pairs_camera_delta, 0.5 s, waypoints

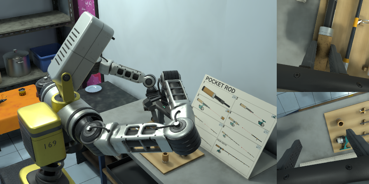R 114 142 1318, 1 89 46, -52 -38 76, 92. L 104 147 1716, 24 96 12, -84 27 -48, 25. Base. Camera 936, -3 -89 -45

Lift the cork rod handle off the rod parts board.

R: position x=+24 y=+13 z=+48 rotation rx=+3.4 ry=+19.4 rz=+24.9 grip=-42 | L: position x=-33 y=-66 z=-14 rotation rx=+2.2 ry=+1.4 rz=-3.0 grip=-24
